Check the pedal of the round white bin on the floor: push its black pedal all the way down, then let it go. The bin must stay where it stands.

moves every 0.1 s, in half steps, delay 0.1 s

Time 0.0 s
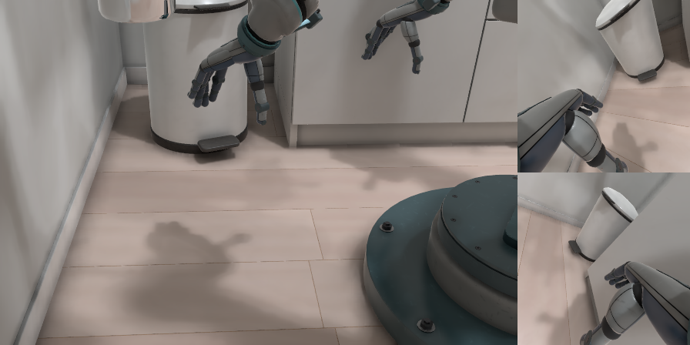C531 R571603532500600500424500564093t515490622i521603619m504605623r487605619l472601598e588471529 L493600466500600500577500436093t515510622i521397619m504395623r487394619l472398598e525470434

hold
Lt507496501i500497499m500499500
Lt534477501i501491496m500490498r500496499
Lt556447489i503477487m500481494r498486493l497496497
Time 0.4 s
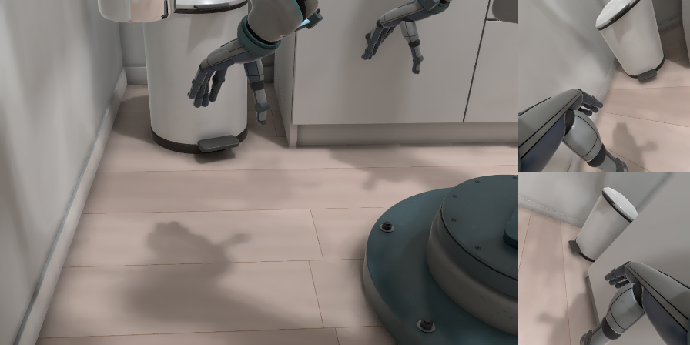C531 R571603532500600500424500564093t515490622i521603619m504605623r487605619l472601598e588471529 L493600466500600500577500436093t516509622i521396619m504395623r487394619l472398598e525470434

Lt552422469i505470479m500465482r497476485l494491493
Lt516413455i504474478m500469481r496470477l491485487
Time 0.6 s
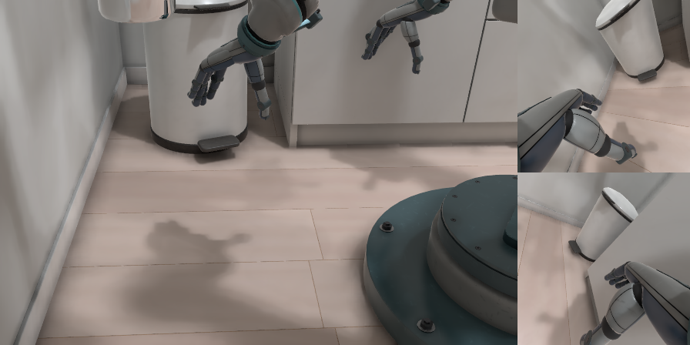C531 R571603532500600500424500564093t515490622i521603619m504605623r487605619l472601598e588471529 L493600466500600500577500436088t548489623i522386615m504386621r487389617l471398598e525470434

Lt489435461r497478480l491485485
Lt478463478i501497496m500488489r498493493l495494494
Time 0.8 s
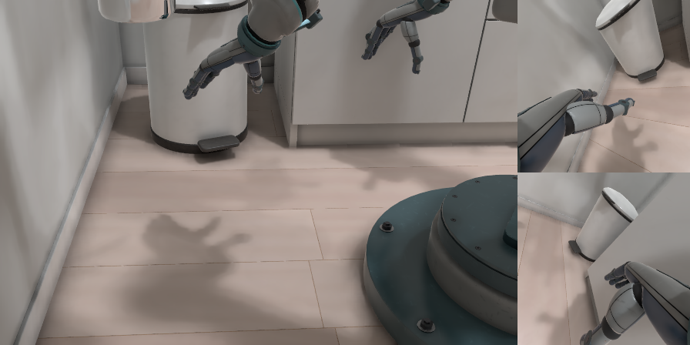C531 R571603532500600500424500564093t515490622i521603619m504605623r487605619l472601598e588471529 L493600466500600500577500436054t580434596i526366600m504362608r485371606l466389592e525470434

Lt485487493i500504504m501495494r499499498l498498497
Li499516512m501504503r500504504
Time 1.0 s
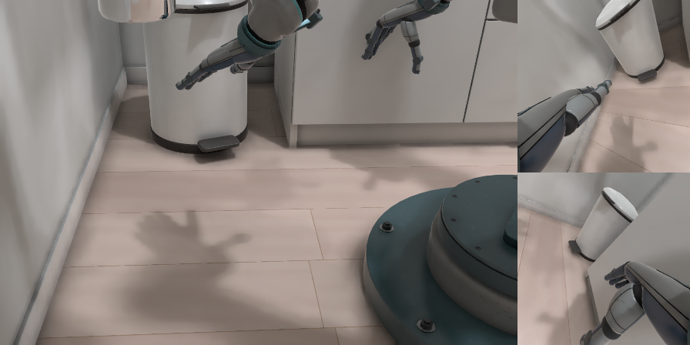C531 R571603532500600500424500564093t515490622i521603619m504605623r487605619l472601598e588471529 L493600466500600500577500436029t565401576i526361594m504354602r483361596l461382584e525470434

Lt501503503i498533515m501527516r501516511l501507506
Lt505506504i498541511m500541517r503535515l503522512
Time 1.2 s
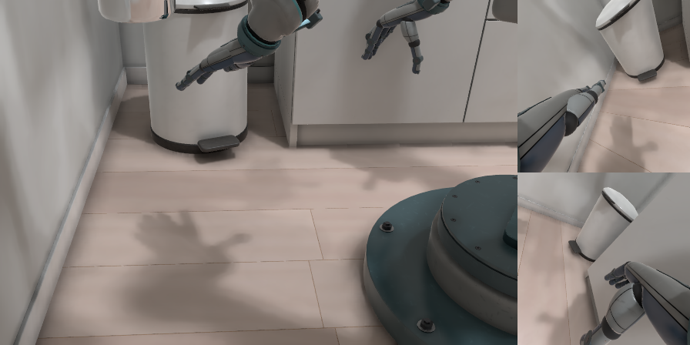C531 R571603532500600500424500564093t515490622i521603619m504605623r487605619l472601598e588471529 L493600466500600500577500436023t558398575i526367600m505353600r483363597l461382584e525470434

Lt507505503m500544510r503540511l505534512
Lm500529503r502534503l504531506
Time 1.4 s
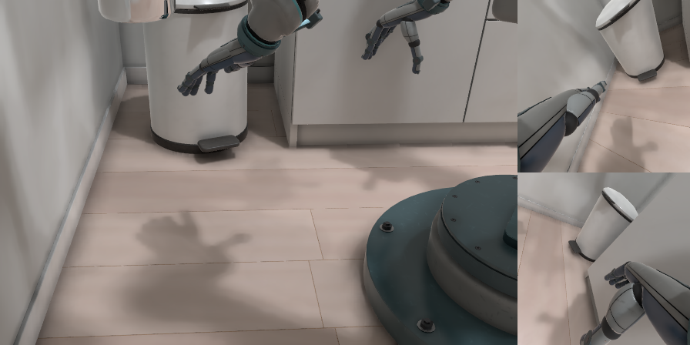C531 R571603532500600500424500564093t515490622i521603619m504605623r487605619l472601598e588471529 L493600466500600500577500436001t560400577i525393611m505376614r484378608l462390591e525470434

Li499508499
Lt500501501m500507499r500509499
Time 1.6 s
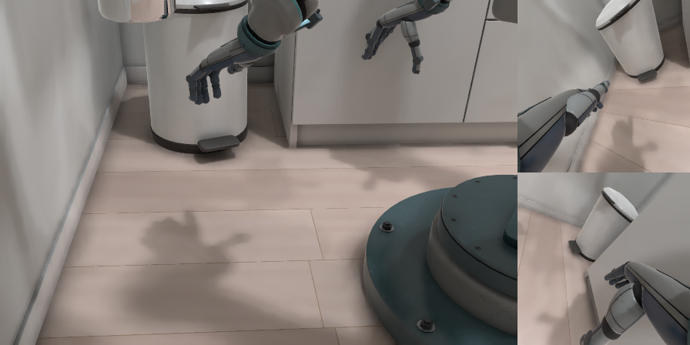C531 R571603532500600500424500564093t515490622i521603619m504605623r487605619l472601598e588471529 L493600466500600500577500436000t565403578i524407611m505400617r486404612l466414598e525470434

Ll501504499
R497500498 L502504516503502502500l501503499
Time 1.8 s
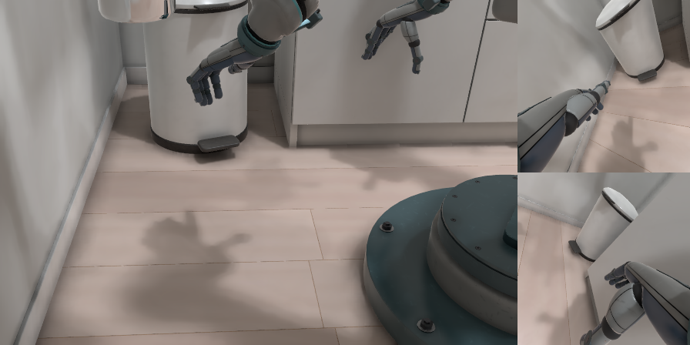C531 R571603532500600500424500564093t515490622i521603619m504605623r487605619l472601598e588471529 L493600466500600500577500436000t565403579i523411610m505405617r486412611l466420597e525470434

R493500496 L505510537506506506500
R489500495 L510518561511510509500
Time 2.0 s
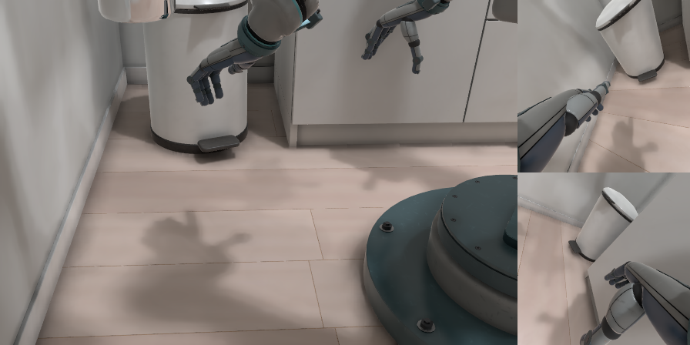C531 R571603532500600500424500564093t515490622i521603619m504605623r487605619l472601598e588471529 L493601468499600502576501435000t564404579i523411610m505407616r486413611l467422596e525470434

R484500492 L512522584514514512500
R482500491 L512526594516516515500
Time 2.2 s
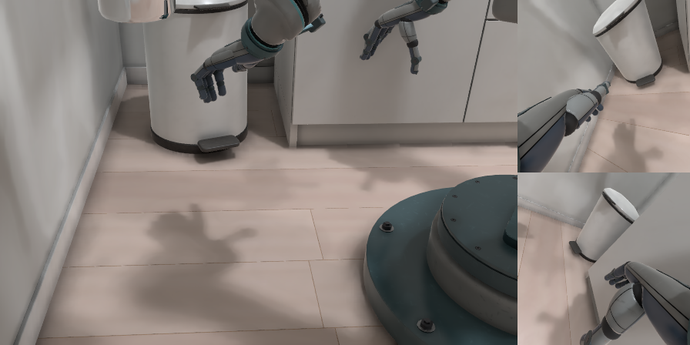C531 R570603532500600500424500564093t515490622i521603619m504605623r487605619l472601598e587471529 L494602474496600505574506433000t565404579i523411610m505407616r486413611l467423596e525474438

R480500490 L513526597516516515500
R479500491 L514528600517516514500e497558534
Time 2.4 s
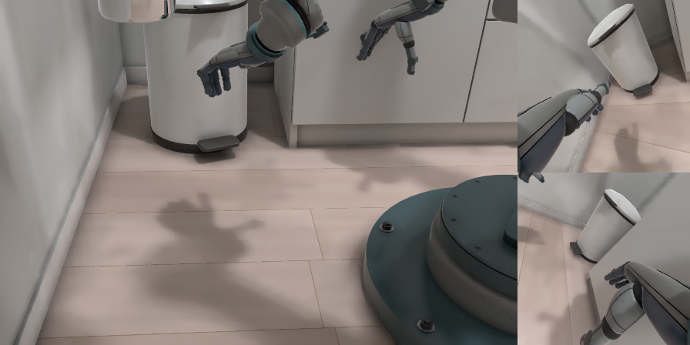C531 R568603531500600500424500564093t515490622i521603619m504605623r487605619l472601598e586471527 L495604482493599510570512430000t565404579i523412610m505407616r486413611l467423596e526479443

R482500491 L514528600519516515500e489564524
R482500491 L513528597518516516500e486568517
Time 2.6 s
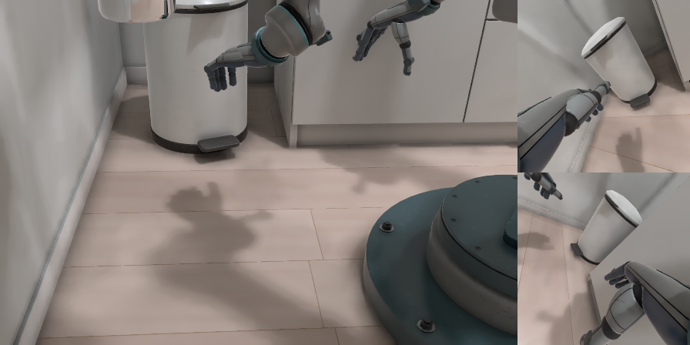C531 R566603529500600500424500564093t515490622i521603619m504605623r487605619l472601598e585471526 L497608496487598518564522426000t565404579i523412610m505407616r486413611l467423596e526485447

R480500490 L513526597518516516500e488570514
R484500492 L511524586516514513500e491568511
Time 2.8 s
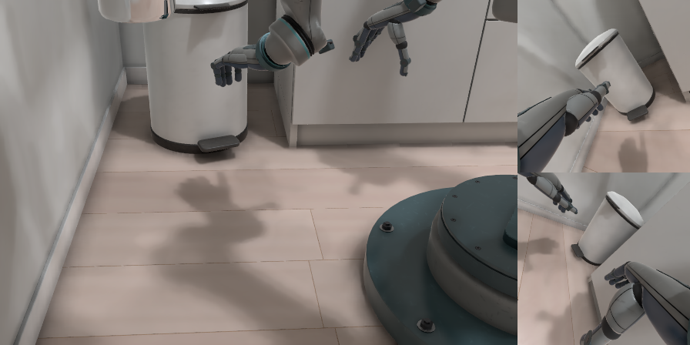C531 R564603528500600500424500564093t515490622i521603619m504605623r487605619l472601598e584471525 L498611507483595525557531424000t565404579i523412610m505407616r486413611l467423596e524492450

R487500494 L508520568512510510500e489558502
R491500496 L504510541509506508500e491540499
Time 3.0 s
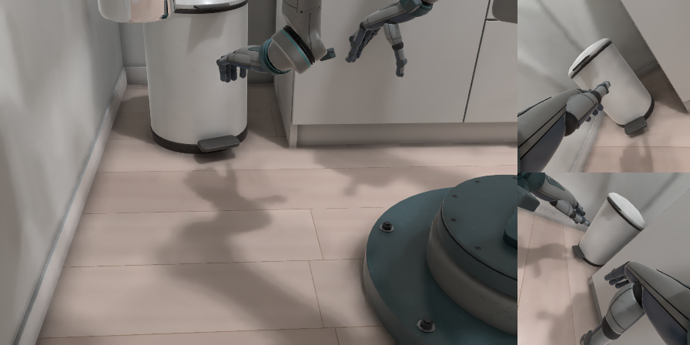C531 R562603528500600500424500564093t515490622i521603619m504605623r487605619l472601598e584471524 L499613515480593530553536423000t565404579i523412610m505407616r486413611l467423596e524500451

L502504516e497518501
hold
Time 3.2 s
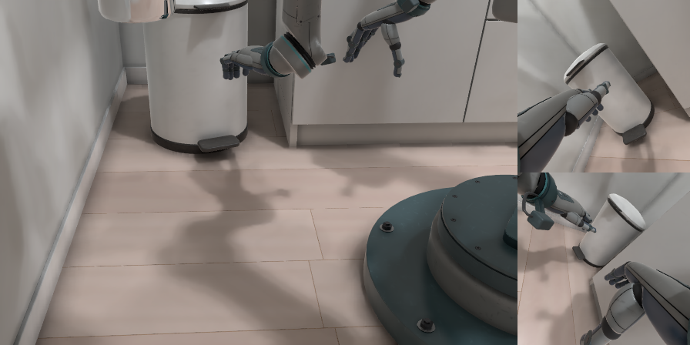C531 R561603527500600500424500564093t515490622i521603619m504605623r487605619l472601598e583471523 L500615522477591535549542423000t565404579i523412610m505407616r486413611l467423596e523504451

hold
hold
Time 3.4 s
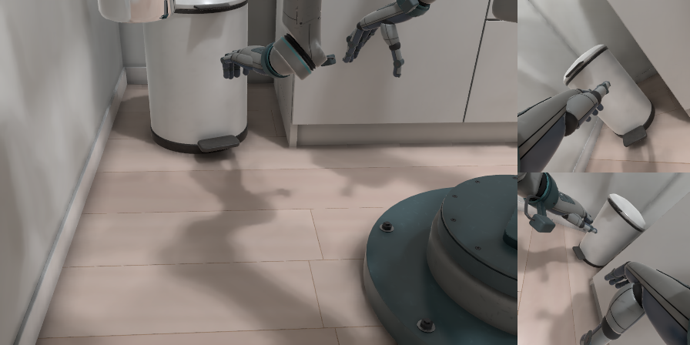C531 R561603527500600500424500564093t515490622i521603619m504605623r487605619l472601598e583471523 L500615523477591536548543423000t565404579i523412610m505407616r486413611l467423596e523505451

R500504500 L500504500
R500514500e502514501 L500514500e498514499
R500528500e503526499 L500528500e498526499
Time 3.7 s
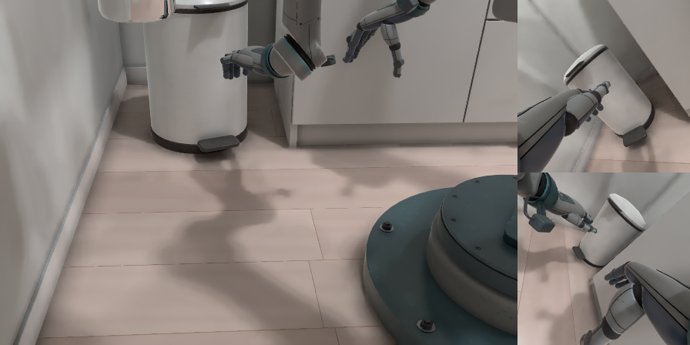C531 R561603527500600500424500564093t515490622i521603619m504605623r487605619l472601598e583471524 L500615523477590536548543423000t565404579i523412610m505407616r486413611l467423596e523505451

R500538500e501538498 L500540500e500538500
R500548500e494548501 L500548500e500546500
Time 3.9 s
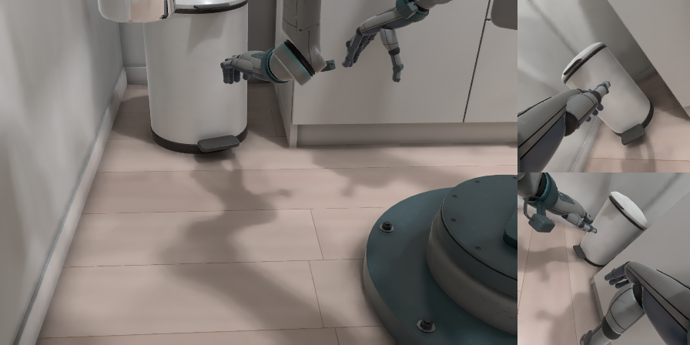C531 R561606527500600500424500564093t515490622i521603619m504605623r487605619l472601598e583474524 L500619523477591536548542423000t565404579i523412610m505407616r486413611l467423596e523508451

R500552500e493552503 L500550500e500550500
R500544500e499544502 L500544500e500544500
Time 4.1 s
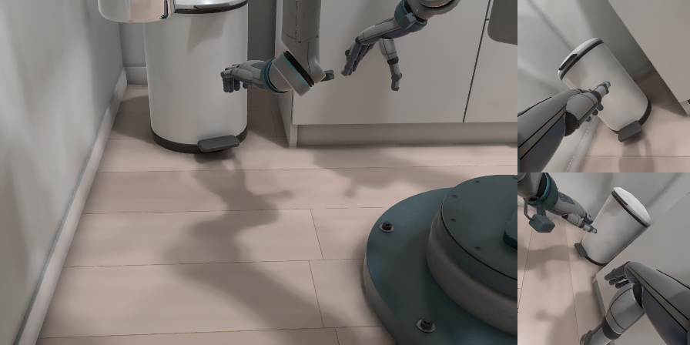C531 R561612527500600500424500564093t515490622i521603619m504605623r487605619l472601598e582480524 L500624523477591536548542423000t565404579i523412610m505407616r486413611l467423596e523514451

R500540500e502540501 L500540500e500540500
R500542500e500542500 L500542500e500542500
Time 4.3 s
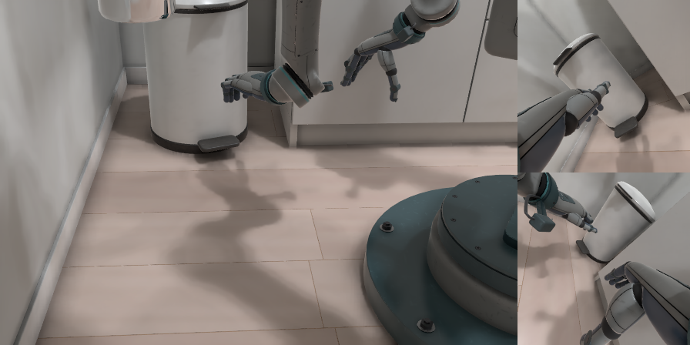C531 R561617527500600500424500564093t515490622i521603619m504605623r487605619l472601598e582485524 L500629523477591536548542423000t565404579i523412610m505407616r486413611l467423596e523519451

R500542500e500542500 L500542500e500542500
R500538500e501538498 L500540500e500538500
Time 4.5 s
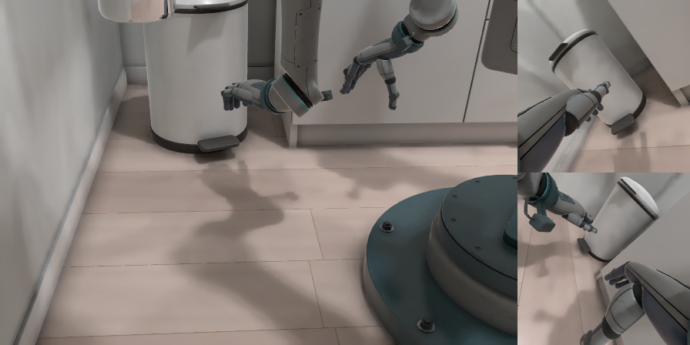C531 R561622527500600500424500564093t515490622i521603619m504605623r487605619l472601598e582489524 L500634523477591536548542423000t565404579i523412610m505407616r486413611l467423596e523523451

R500538500e500538500 L500538500e500538500
R500540500e500540500 L500540500e500538500
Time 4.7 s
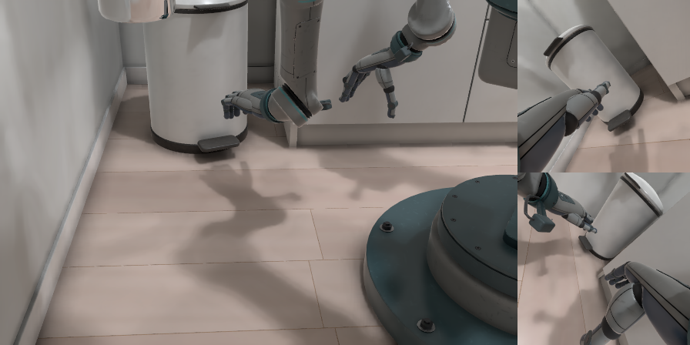C531 R561626527500600500424500564093t515490622i521603619m504605623r487605619l472601598e582494524 L500638523477591536548542423000t565404579i523412610m505407616r486413611l467423596e523528451

R500540500e500540500 L500540500e500538500
R500538500e501538498 L500538500e500538500
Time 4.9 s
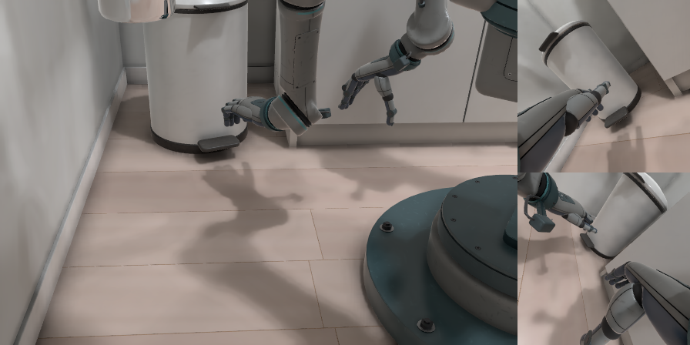C531 R561630527500600500424500564093t515490622i521603619m504605623r487605619l472601598e582498524 L500643523477591536548542423000t565404579i523412610m505407616r486413611l467423596e523532451

R500532500e507532497 L500532500e500532500
R500520500e509518497 L500520500e499520497
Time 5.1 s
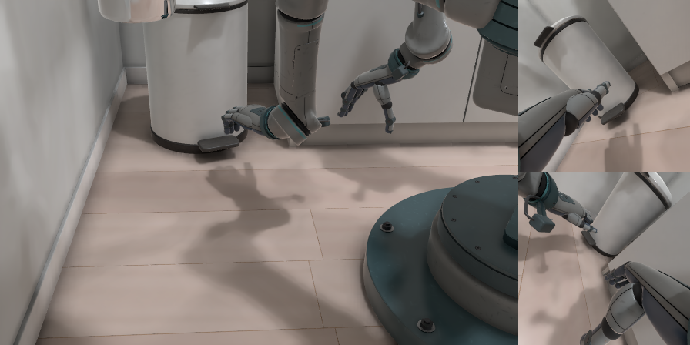C531 R561635527500600500424500564093t515490622i521603619m504605623r487605619l472601598e582503524 L500647523477591536548542423000t565404579i523412610m505407616r486413611l467423596e523537451

Le499504497
hold
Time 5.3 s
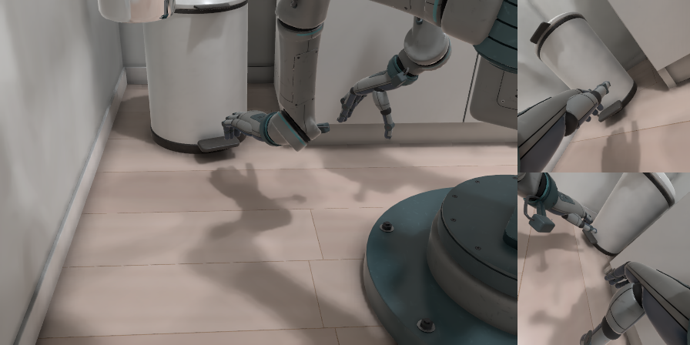C531 R561637527500600500424500564093t515490622i521603619m504605623r487605619l472601598e583505523 L500649523477591536548542423000t565404579i523412610m505407616r486413611l467423596e523539451

hold
hold
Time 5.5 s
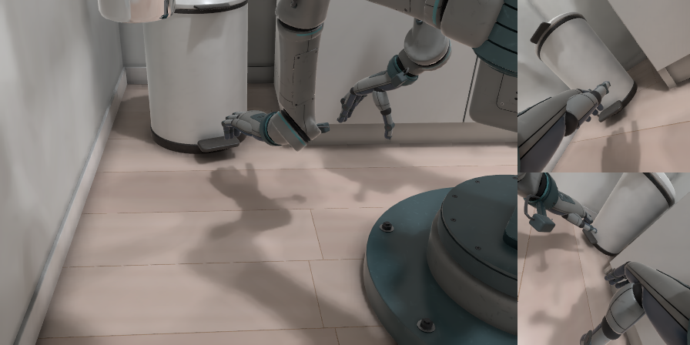C531 R561637527500600500424500564093t515490622i521603619m504605623r487605619l472601598e583505523 L500649523477591536548543423000t565404579i523412610m505407616r486413611l467423596e523539451

hold
L489504517
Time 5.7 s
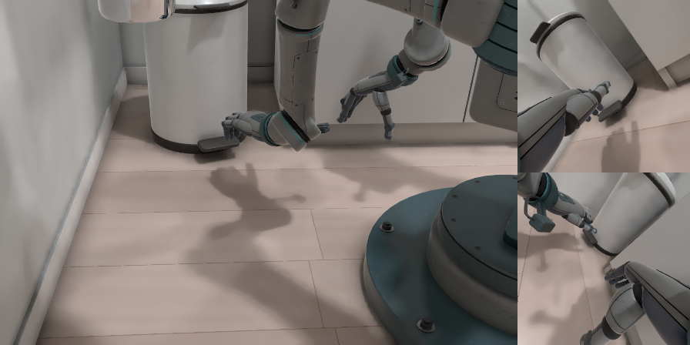C531 R561637527500600500424500564093t515490622i521603619m504605623r487605619l472601598e583505523 L500649523477591536548542423000t565404579i523412610m505407616r486413611l467423596e523539451

L478508533
L471512548
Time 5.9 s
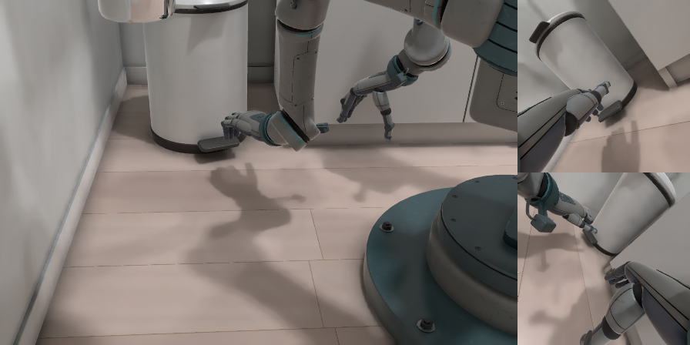C531 R561637527500600500424500564093t515490622i521603619m504605623r487605619l472601598e583505523 L499650524477590536548543423000t565404579i523412610m505407616r486413611l467423596e523540451

L466516556
L467522555500502500500
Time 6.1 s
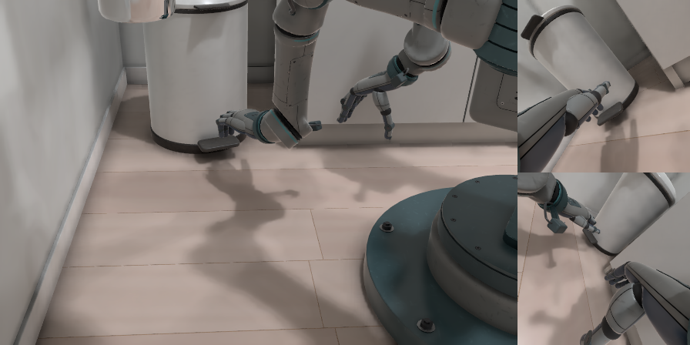C531 R561637527500600500424500564093t515490622i521603619m504605623r487605619l472601598e583505523 L496651529477591536548542423000t565404579i523412610m505407616r486413611l467423596e523544452

L472528544
L482530527
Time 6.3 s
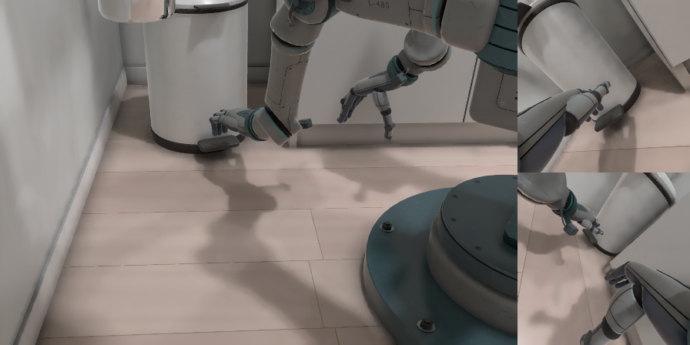C531 R561637527500600500424500564093t515490622i521603619m504605623r487605619l472601598e583505523 L492653535478591536548542423000t565404579i523412610m505407616r486413611l467423596e524550452

L490530515
L496528507
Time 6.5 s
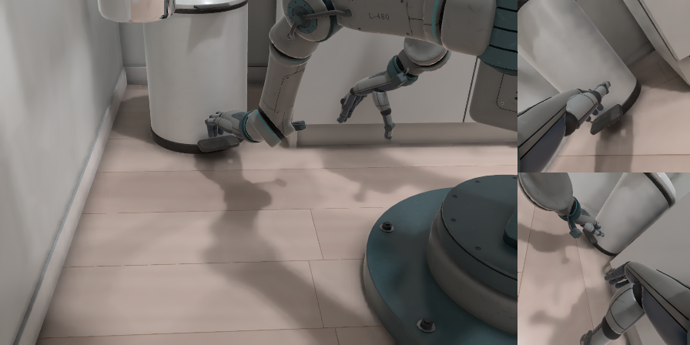C531 R561637527500600500424500564093t515490622i521603619m504605623r487605619l472601598e583505523 L489657539478591536548542423000t565404579i523412610m505407616r486413611l467423596e525555453

L500528500
L504528498
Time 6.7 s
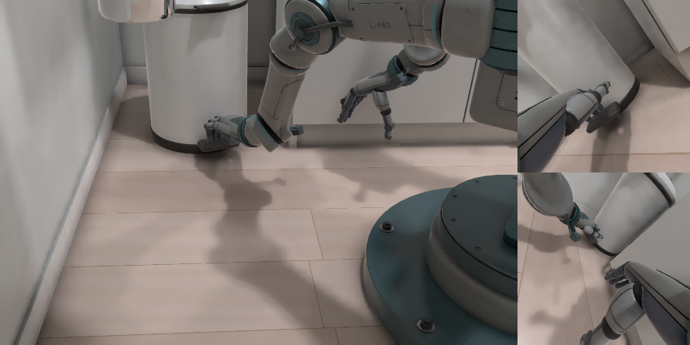C531 R561637527500600500424500564093t515490622i521603619m504605623r487605619l472601598e583505523 L489660540478591536548542423000t565404579i523412610m505407616r486413611l467423596e526559453

L504526498
L505530496
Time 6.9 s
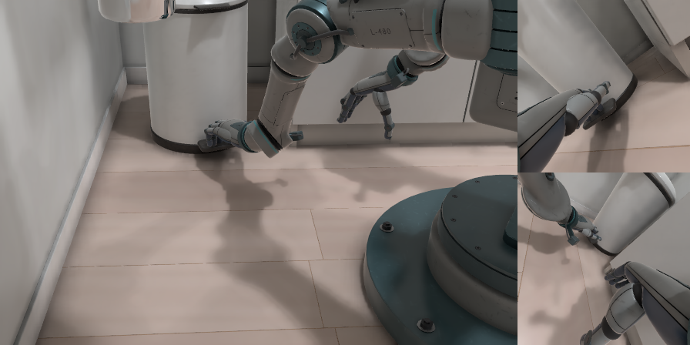C531 R561637527500600500424500564093t515490622i521603619m504605623r487605619l472601598e583505523 L489662539477591536548543423000t565404579i523412610m505407615r486413611l467423596e526562452

L506538494m500501502
L506546494496500495500m500503502
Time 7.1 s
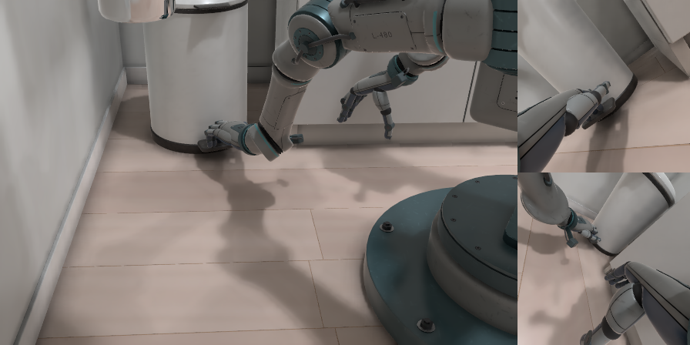C531 R561637527500600500424500564093t515490622i521603619m504605623r487605619l472601598e583505523 L489663539476590537547544424000t565404579i523411610m505405614r486412611l467423596e527564452

L505550496m500504503
L506552494m500505503r501502500
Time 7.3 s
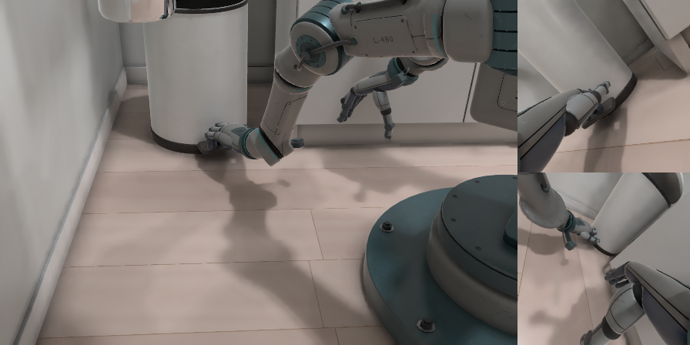C531 R561637527500600500424500564093t515490622i521603619m504605623r487605619l472601598e583505524 L489665539475589539547546425000t565404579i523411610m505404614r486412611l467423596e528567452

L506548494m500506504
L506540494i500500499
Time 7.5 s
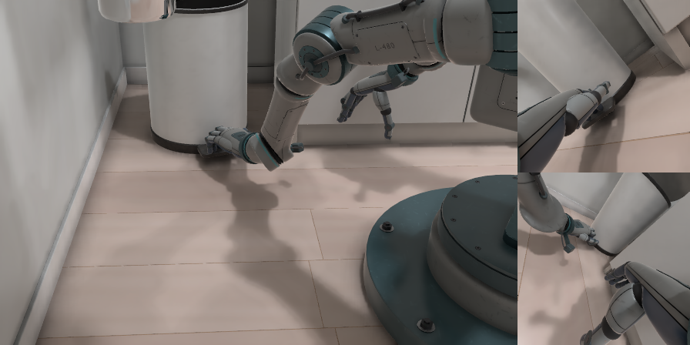C531 R561637527500600500424500564093t515490622i521603619m504605623r487605619l472601598e583505524 L489668540475589539547547425000t565404579i523411610m505404614r486412611l467423596e529571451

Lm499508504
Lm499509503
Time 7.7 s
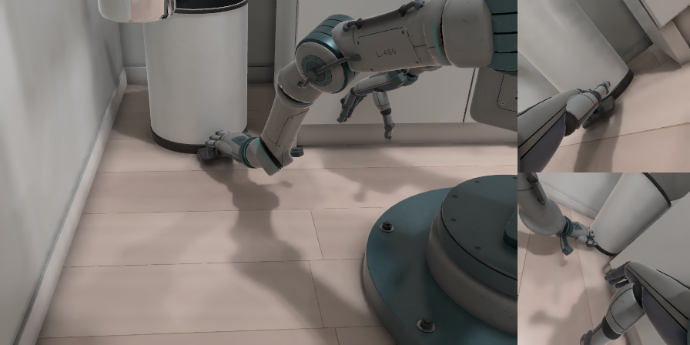C531 R561637527500600500424500564093t515490622i521603619m504605623r487605619l472601598e583505523 L489670539475589539547546425000t565404579i523411610m505403615r487413611l467423596e530573451

Lm499510503r499499500
Li500500501m500510502
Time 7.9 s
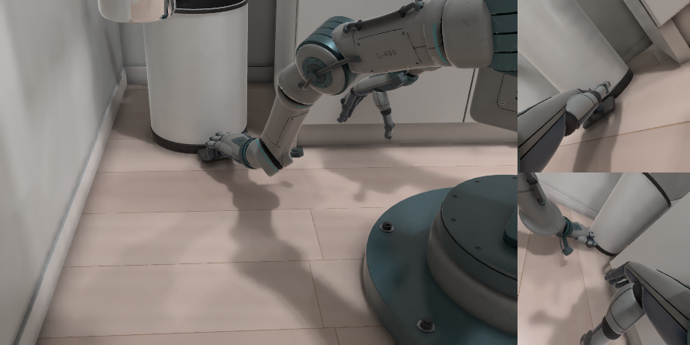C531 R561637527500600500424500564093t515490622i521603619m504605623r487605619l472601598e583505523 L489670539475589539547546425000t565404579i523411609m505404616r487414611l467423596e530573451

L506520494m500511502
L506510494
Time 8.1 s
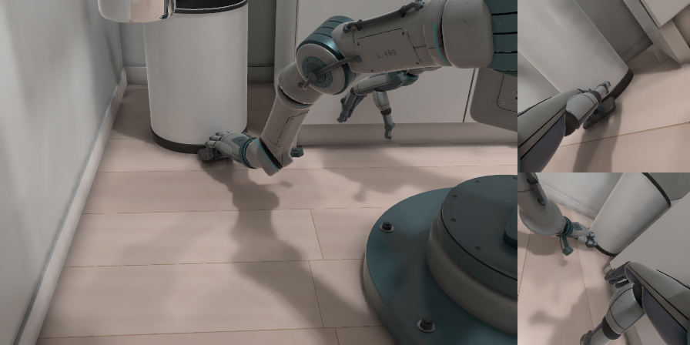C531 R561637527500600500424500564093t515490622i521603619m504605623r487605619l472601598e583505523 L489670539475589539547546425000t565404579i523411609m505404616r486413611l467423596e530573451

L505496496m500512501
L502484497m500513500
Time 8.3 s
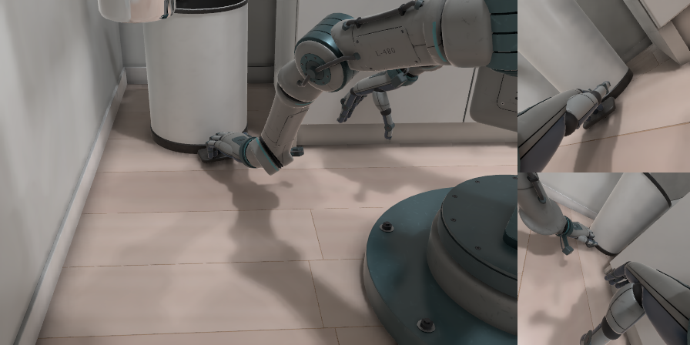C531 R561637527500600500424500564093t515490622i521603619m504605623r487605619l472601598e583505523 L489669539476589538548545424000t565404579i523411610m504405618r486413611l467423596e530572451

L501478498m500510499
L497474501m500505499
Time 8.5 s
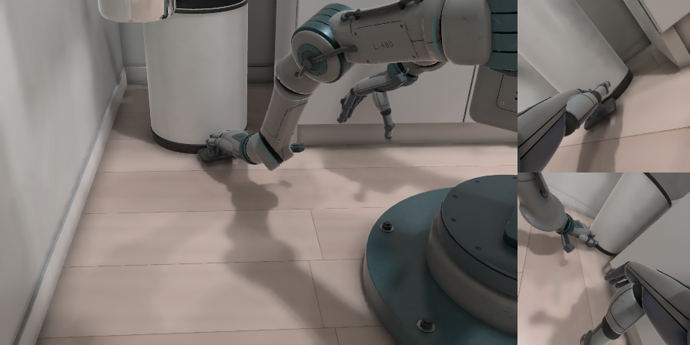C531 R561637527500600500424500564093t515490622i521603619m504605623r487605619l472601598e583505523 L489668539477590537548543424000t565404579i523411610m504414617r486413611l467423596e528569452

L499478502m500501499
L498480503m500498500
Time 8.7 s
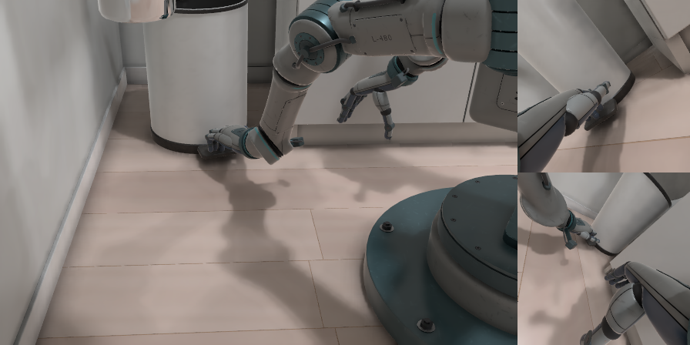C531 R561637527500600500424500564093t515490622i521603619m504605623r487605619l472601598e583505523 L489665539478590536548543423000t565404579i523411610m504416617r486413611l467423596e527565452

L498480503m500496500
L499476502
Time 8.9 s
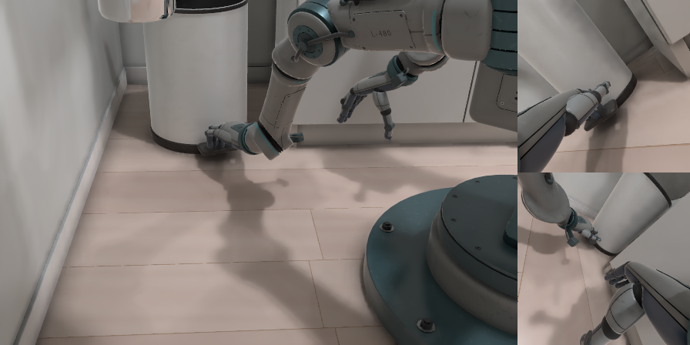C531 R561637527500600500424500564093t515490622i521603619m504605623r487605619l472601598e583505523 L489662539478591536548542423000t565404579i523411610m504415617r486413611l467423596e527563452

L501470498m500494499
L507462486m500494499
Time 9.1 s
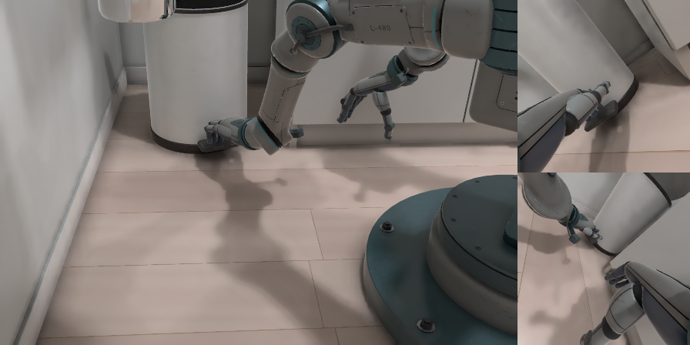C531 R561637527500600500424500564093t515490622i521603619m504605623r487605619l472601598e583505523 L489660539478591536548542423000t565404579i523411610m504413617r486413611l467423596e526560453

L516458472
L530456450
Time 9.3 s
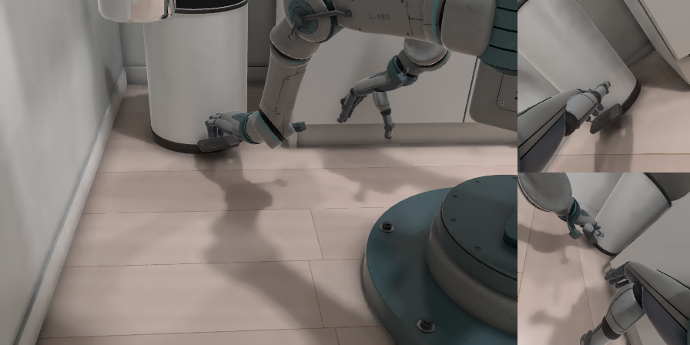C531 R561637527500600500424500564093t515490622i521603619m504605623r487605619l472601598e583505523 L490656538478591536548542423000t565404579i523411610m504409616r486413611l467423596e525554453

L542456429
L549462417e491424485
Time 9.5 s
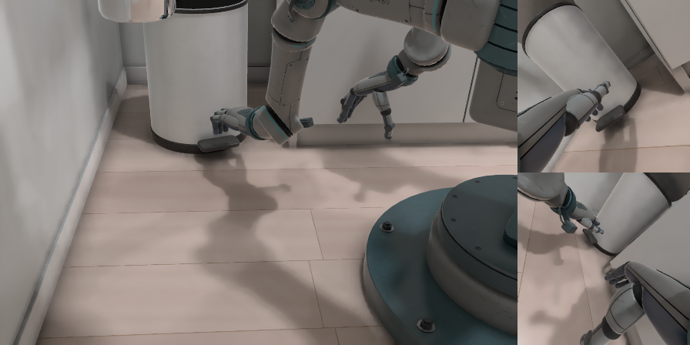C531 R561637527500600500424500564093t515490622i521603619m504605623r487605619l472601598e583505523 L494650531478591536548543423000t565404579i523411610m504407616r486413611l467423596e524546452

L552472417e494440484
L542480432e495456485
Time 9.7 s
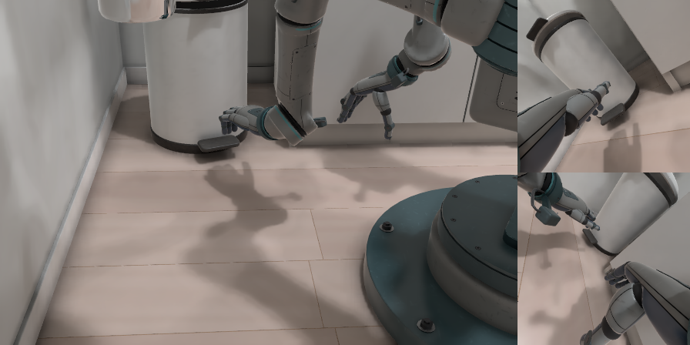C531 R561637527500600500424500564093t515490622i521603619m504605623r487605619l472601598e583505524 L500646522478590536548543423000t565404579i523411610m504407616r486413611l467423596e523537451

L530488450
L516496475
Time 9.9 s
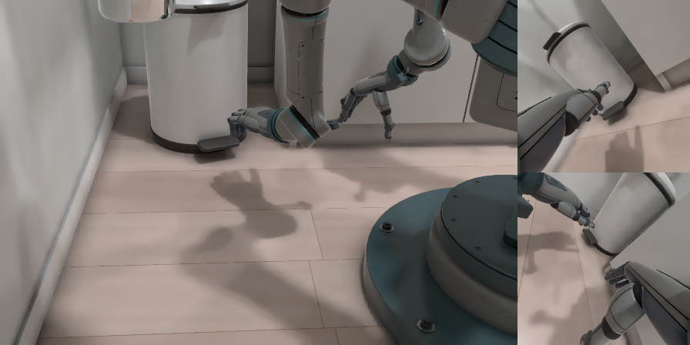C531 R561637527500600500424500564093t515490622i521603619m504605623r487605619l472601598e583505524 L503644516478590536548543423000t565404579i523411610m504407616r486413611l467423596e522532449

hold
hold
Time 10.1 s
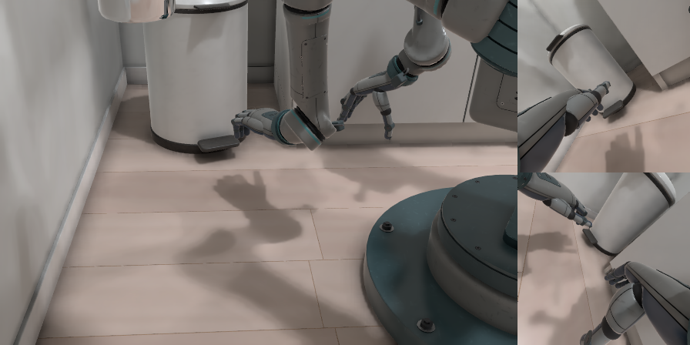C531 R561637527500600500424500564093t515490622i521603619m504605623r487605619l472601598e583505523 L505644513478591536548542423000t565404579i523411610m504407616r486413611l467423596e522531449

hold
L501500498
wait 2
